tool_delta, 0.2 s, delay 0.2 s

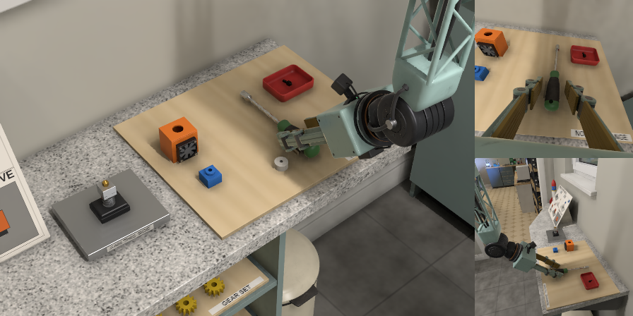R 114 1009 1099, -44 67 60, 81 0 59, 56. Base. Camera 1053, 0 70 72, 100 1 0

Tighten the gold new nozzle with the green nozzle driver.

R500500499500500500460 B500500500
